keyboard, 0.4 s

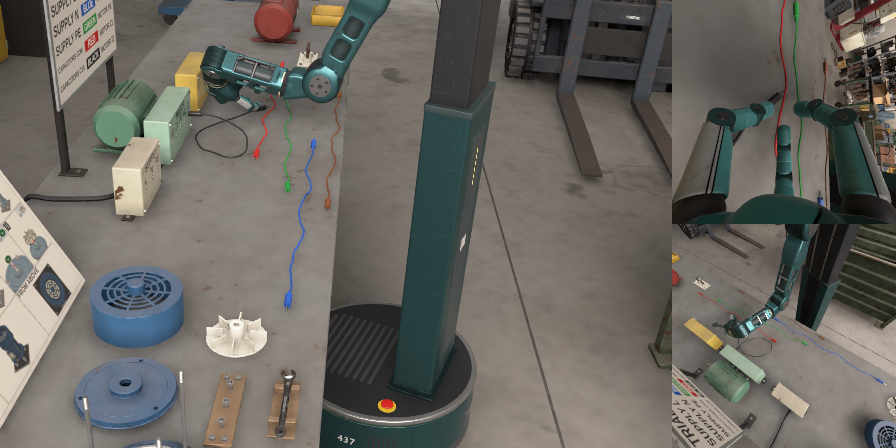R -184 767 2033, 57 53 63, 82 -42 -39, 28, tips 0 -22 152, 19 11 152, -19 11 152. Base. Camera 815, 3 49 87, 100 -5 0

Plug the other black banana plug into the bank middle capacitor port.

> d9 f18 w22 e6
